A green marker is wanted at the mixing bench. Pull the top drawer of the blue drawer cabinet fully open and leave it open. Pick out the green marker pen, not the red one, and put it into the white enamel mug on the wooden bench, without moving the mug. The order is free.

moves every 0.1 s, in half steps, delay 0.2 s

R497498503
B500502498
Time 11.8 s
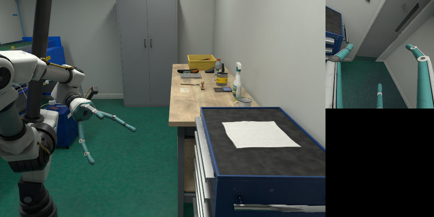C521 R460587429568529433433488427175t500404700i583548700m417548700e396527399

B499507492
B498515484
B497523476
B497530468
B497536460
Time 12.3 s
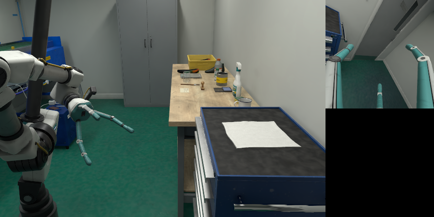C521 R455588429565530430429488430175t500404700i583548700m417548700e391526404

R497496505 B496542453
B495548447
B495553441
B496558436
B496562432
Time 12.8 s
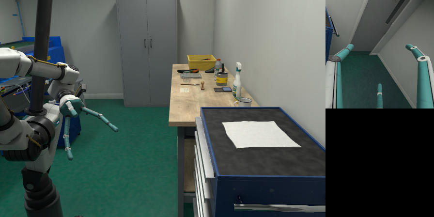C521 R439587434552529420419488442175t500404700i583548700m417548700e374526418

B495566428
B495568425
B496570423
B496571421
B495571421
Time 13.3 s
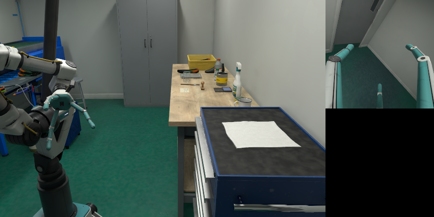C521 R415587448529529409407488466175t500404700i583548700m417548700e348526448

B495571422
B495570424
B496567426
B496564429
B496561433
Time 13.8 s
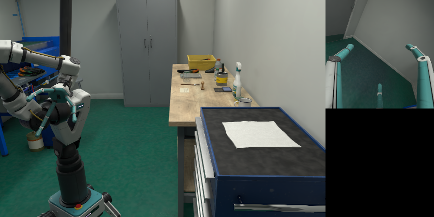C521 R394587469501529404401488495175t500404700i583548700m417548700e330527488

B495557438
B496552443
B496546449
B496540455
B497534462
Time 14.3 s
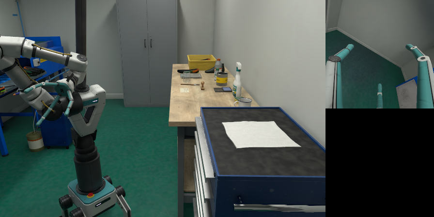C521 R382587492477529407403488521175t500404700i583548700m417548700e323527531

B498527470
B498520478
B498512486
hold
hold
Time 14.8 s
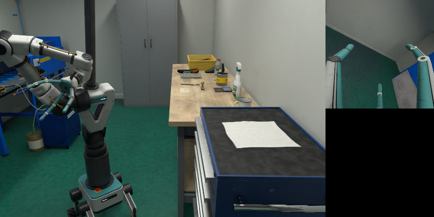C521 R378587502467529410406488531175t500404700i583548700m417548700e324528546

hold
R490510480505494496500t500505500i496498500m504498500
R485522459512486490500t500510500i491495500m509495500
R478538434519478486500t500512500i490494500m510494500e377592454
R475548418521474481500t500511500i491494500m509495500e353618470
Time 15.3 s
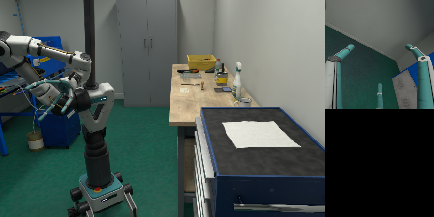C521 R377589499470532410405489528168t500410700i578545700m422545700e319531543

R476554415521470479500t500511500i491495500m509495500e347642478
R485556419520466477500t500511500i490495500m509495500e355678457
R494556426516464478500t500511500i490495500m509495500e378708435
R503554434514466479500t500511500i491494500m509494500e408734413
R511550446509468483500t500511500i491494500m510494500e450748400
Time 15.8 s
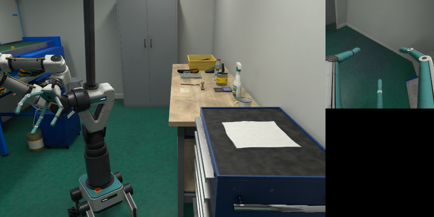C521 R373601481495549413400501506130t500429700i562536700m437536700e289561536

R518546457507470483500t500511500i490494500m510494500
R525542465504472484500t500511500i490495500m510495500
R530542470504472484500t500511500i490495500m510494500e555770414
R541548471501468483500t500512500i490494500m510494500e565758453
R550554472500464481500t500512500i490494500m510494500e561744496
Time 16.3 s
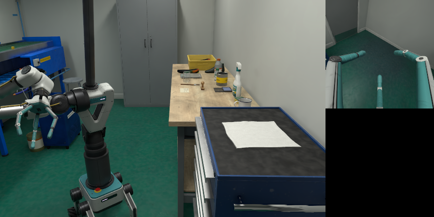C521 R378612471521553418402514484094t500448700i546527700m453527700e286613516

R562560477495460478500t500512500i490494500m510494500e560732532
R579562484493456477500t500505500i496497500m509495500e563714554
R599564495491452478500t500504500i495497500m505497500
R614560505487450479500t500503499i496498499m503499499
R626554516485452479500t500510498i488494498m510495498
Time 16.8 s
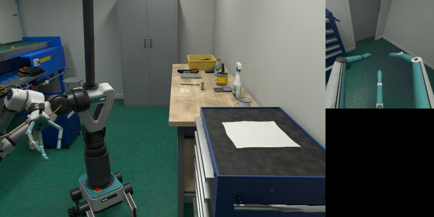C521 R395624466552546428415527455064t500462700i535520700m468519700e298657519

R635550523484454482500t500501500i499500500m501500500
R639544530485456484500t500497501i502501501e555580537
R643540536485458486500i504502501e559564522
R644534539486460490500e564550503
R646528539489462491500e568538490
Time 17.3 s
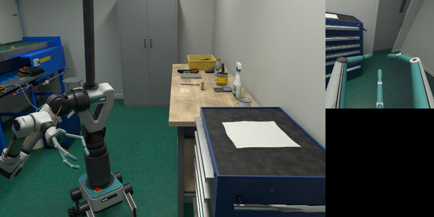C521 R424634471578532446438530427058t500464700i531518700m470518699e310677527

R646524541489464493500e577530478
R646522541492466494500e586526474
R647518543493468496500e597522470
R649516542495470497500
R649512542497474497500
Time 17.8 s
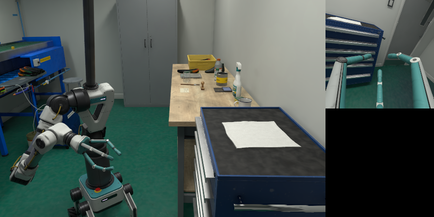C521 R456640480591524466460527412059t500464700i531518700m469518700e328684522

R650510540499476498500
R652506537504478499500e626506476
R651504535508480498500e633502482
R652502531512484498500e635498490
R653500528516486497500e634490494
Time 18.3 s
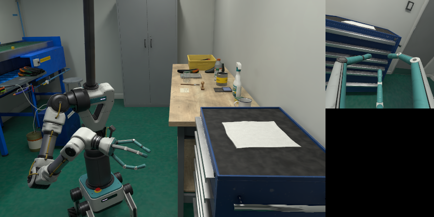C521 R484642488595523481475528407059t500464700i531518700m469518700e348686516

R649496523520490496500e630486502
R643496517524492495500e624482508
R624494510524496495500e607484513
R600494505524498495500e588484515
R566494503
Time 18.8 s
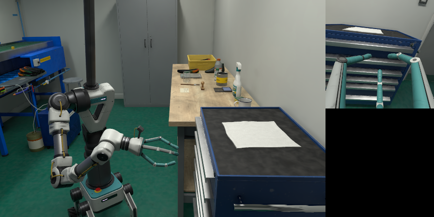C521 R519642492597522493484542411059t500464700i531518700m469518700e381683516

R532496503510502497500
R511496501504502499500
hold
hold
hold
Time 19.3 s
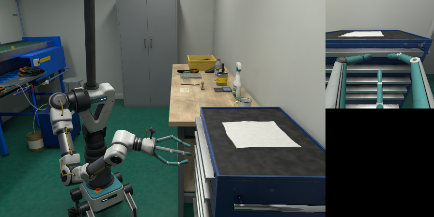C521 R527642492598521495485549414059t500464700i531518700m469518700e389682517

hold
hold
R499496504
hold
hold
R501496504
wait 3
R514496504
R526494504
R544494505
R554494504
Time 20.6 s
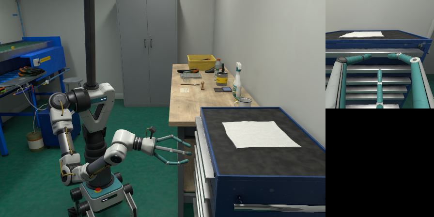C521 R528641493598521495485549414059t500464700i531518700m469518700e390681517

R560494505
R561494502498498501500
R555496502
R546496500
R530498503
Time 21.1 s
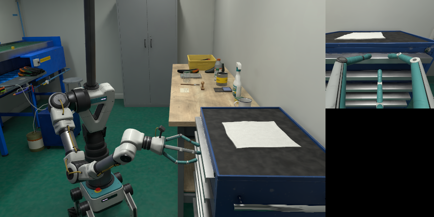C521 R538641493598521495485549414059t500464700i531518700m469518700e397678517

hold
hold
hold
hold
Rt500506500i495497500m505497500
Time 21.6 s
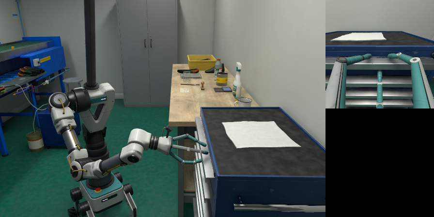C521 R544641493598521495486549414059t500464700i531518700m469518700e402675517

Rt500512500i490494500m510494500
Rt500513500i489494500m510494500
Rt500513500i489494500m510494500
Rt500502500i498499500m502499500
Rt500508497i489494496m512493496
Rt500517493i477487490m525485490
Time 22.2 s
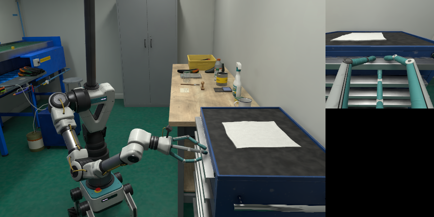C521 R544641493598521495486549414029t500481700i517510700m480512700e402675517

Rt500514495i482489493m521488492
R490496503t500513495i483493493m524486490
R475498501t500515494i483495493m528483487e486512502
R451498503t500518492i479493490m532480484
R423498503t500520491i477492488m536478481
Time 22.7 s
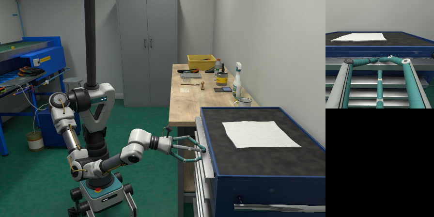C521 R544640493598520496486549414013t500488696i506498694m482511699e401676518

R397498505t500523490i474491486m540476478
R378500504t500524490i473491486m542474477
R370500505e404534494
R365500504
R365500504
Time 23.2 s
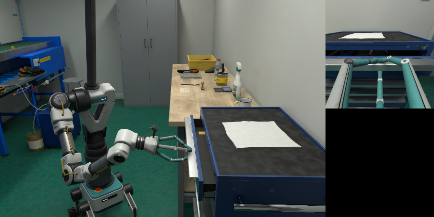C521 R525640494598519495486549414011t500490695i504496692m483511699e387683517

R365500504
R366500506e391516500
R366500506e390514504
R366500506e388510509
R365500504
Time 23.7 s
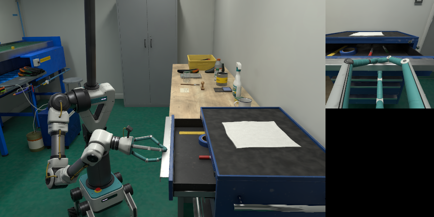C521 R497640495598519496487549414011t500490695i504496692m483510699e364688518

R365500504
R365500504
R368500505e381494528
R374500505
R389500505
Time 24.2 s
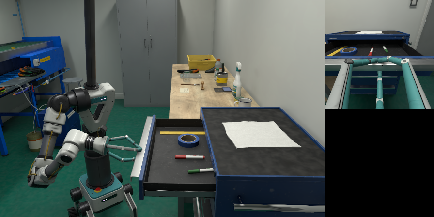C521 R470640497598519496487550414011t500490695i504496692m483510699e340689524

R409500503
R434500502
R454500501499502504500
R468500499
R475500499
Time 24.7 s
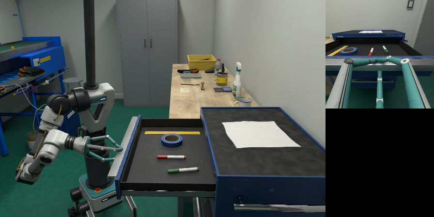C521 R452640498598519496487550414011t500490695i504496692m483510699e324688531

R477500501
hold
hold
hold
R484500501i475491487m541476477
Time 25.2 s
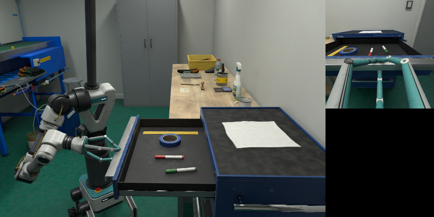C521 R451640498598518495486550414012t500489695i504495692m483510699e323688532

R487500500t500513495i486498494m530483485
R489500499t500493501i508510503m507496496
R492500500t500479504i525520507m490506500
R490498501t500477504i527521507m487508500
R490496503t500481503i521517504m487508500
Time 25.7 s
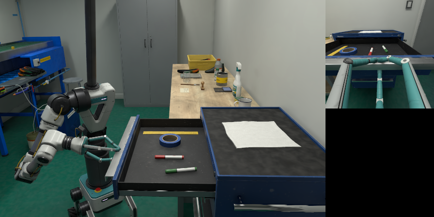C521 R450641497598519495486550414025t500480697i513503696m480511699e322688532

R487494504t500495501i506506501m494504501
R474488504t500501500i499501500m499500500
R458470505506500505500m502499500
R449450503512500507500
R464430499523502514500
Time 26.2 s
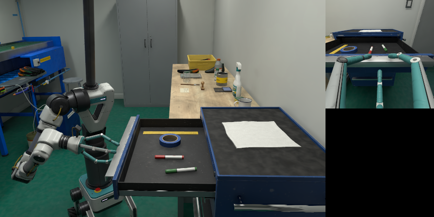C521 R445639497598521495485550415058t500465700i531518700m469518699e319686532

R488418493531502518500e498412392
R519418488536504522500e523394370
R545428484539508524500e546392371
R567442481539510526500e570396380
R586456480539512526500e593410394
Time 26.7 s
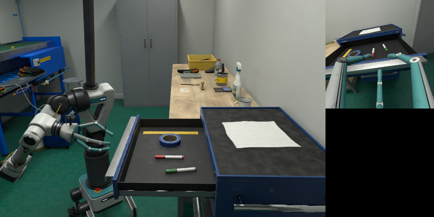C521 R443626496595532499478563426057t500465700i530517700m470518699e317673516

R600470478539512526500e613426411
R612484476537514526500e626440428
R622498475537514524500
R628510473535516525500
R630524475533516525500
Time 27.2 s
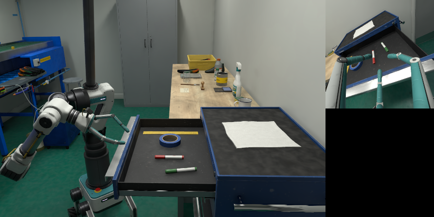C521 R464621490586550504458576451057t500465700i530517700m470518699e344652491

R628534475530516524500
R626546476529518525500
R623554477526518523500
R611560480523518520500
R596562485520516519500
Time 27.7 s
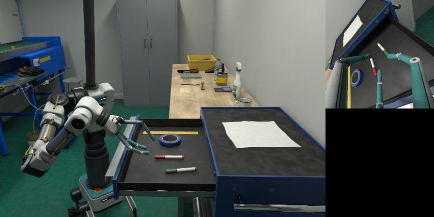C521 R490630484577564508439576476057t500465700i530517700m470518699e370644487

R574558490517514514500
R553548494512510511500
R531530499
hold
R505502503500502500500
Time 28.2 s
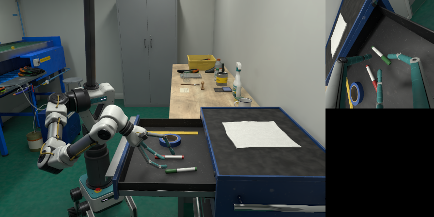C521 R505642481570571510430571490057t500465700i530517700m470518699e383643489

hold
hold
hold
R509510508500502500500t500505500i496497500m504497500
R519524513500504500500e511520509
R528540516500504500500t500505500i496498500m504497500e515528514
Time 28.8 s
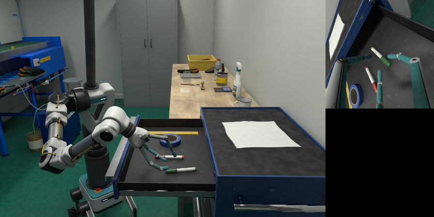C521 R506643481570570509430571491056t500465700i530517700m470517699e383643489

R532548515500506500500t500505500i495498500m504498500
R527546513t500503499i496498499m504498499
R522540510t500513496i483490495m516491495
R515530508t500502500i498499500m502499500
R510524505t500509498i489494497m510494497
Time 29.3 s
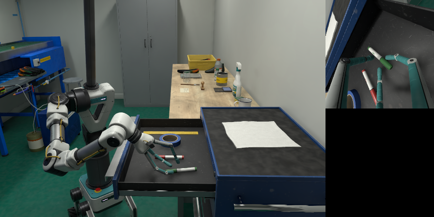C521 R511652483570571507430571493039t500474699i522513699m478513699e386648491

Rt500494502i508504503m493505503
R502506501m494503502
Ri509506503m492505503
Ri507506502m493505502
Ri507506502m494506502
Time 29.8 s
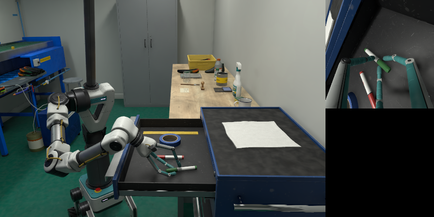C521 R513655484571570507430571493031t500475699i518509698m482509698e386650492

R501504502i507507502m493507502
Ri507508502
Ri482492494m518492494
hold
Ri485492495m515492495
Ri488498496m511497496
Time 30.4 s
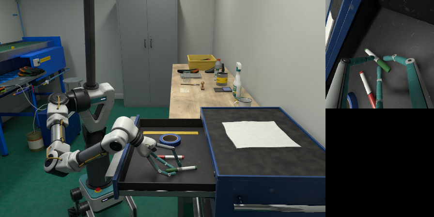C521 R513656484570571507430571494023t500475699i513505696m487505696e386650492

Rm511499496
hold
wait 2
Ri489499497m512499497
hold
hold
